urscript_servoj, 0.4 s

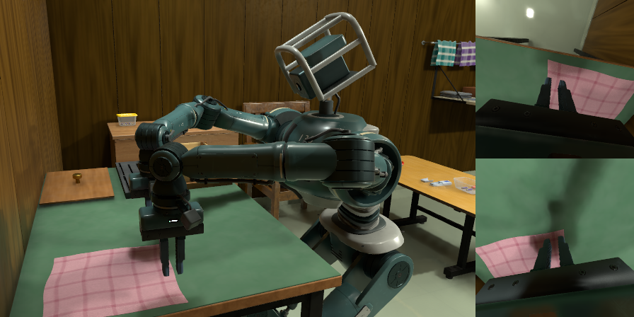R joints 109 -8 -109 52 -62 86 -34, 525 68 62, 0 0 -100, -100 2 0, 15. L joints 116 44 -117 82 -70 85 -59, 527 285 62, 0 -1 -100, 100 -2 0, 15. Torso joints 217. Base. Camera 649 946 458, -34 -90 -26, -94 35 2
servoj([1.8971, -0.1347, -1.9003, 0.9076, -1.0851, 1.4955, -0.5854]) # right
rq_move(220) # right
servoj([2.0281, 0.7704, -2.0350, 1.4301, -1.2260, 1.4854, -1.0250]) # left
rq_move(221) # left
set_torso([0.217])
set_base([0.000, 0.000, 0.0000])

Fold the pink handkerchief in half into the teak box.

servoj([1.8316, -0.1599, -1.9279, 0.8895, -1.1178, 1.4386, -0.5826]) # right
servoj([1.9772, 0.7788, -2.0748, 1.4335, -1.2510, 1.4036, -1.0385]) # left
set_base([0.000, 0.000, -0.0001])
